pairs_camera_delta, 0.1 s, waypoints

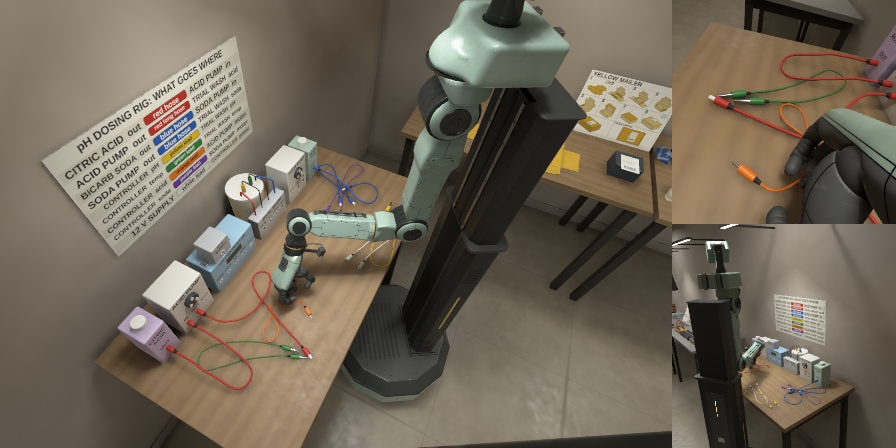R -117 231 1185, 31 65 69, -72 64 -27, 24, tips 22 23 130, 23 81 130, 8 52 90, -13 48 80. Base. Camera 1976, 3 -62 -78

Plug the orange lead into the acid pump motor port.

position x=+5 y=+11 z=-2 rotation rx=-1.9 ry=+0.6 rz=+4.7 grip=-11 thumb thumb_x=+0 thumb_y=+10 thumb_z=-1 index index_x=+0 index_y=-3 index_z=+0 middle middle_x=+0 middle_y=-1 middle_z=-1 ring ring_x=+0 ring_y=+0 ring_z=+0
